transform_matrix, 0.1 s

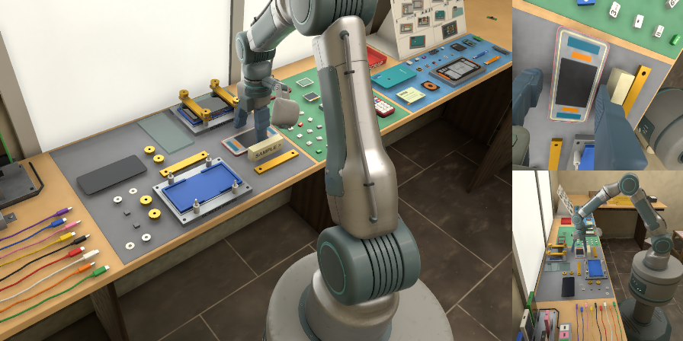R 395 -354 25, -17 7 -98, -90 40 18, 80. Base. Camera 22 474 760, 30 -67 -68, -88 -47 6
matrix: -0.408 -0.897 -0.168 0.395 -0.913 0.401 0.073 -0.354 0.002 0.183 -0.983 0.025; gripper: 0.080
base: 0.000 0.000 0.000

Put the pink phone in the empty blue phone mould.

matrix: -0.408 -0.898 -0.167 0.396 -0.913 0.402 0.071 -0.354 0.003 0.181 -0.983 0.020
